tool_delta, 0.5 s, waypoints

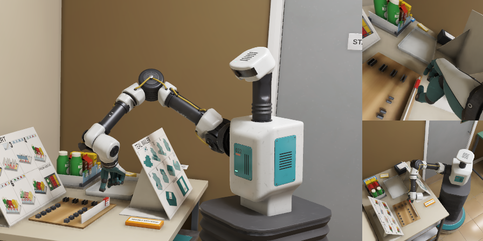R -254 536 1790, -15 99 6, 28 -1 96, 20, tips 16 23 107, 17 71 108, 6 44 74, -10 40 66, -21 39 60. Base. Camera 1470, 1 14 99, 100 -5 0

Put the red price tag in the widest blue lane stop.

R495499537501501500500t500501500i500500500m500500499r500500500l500500500 B500500500
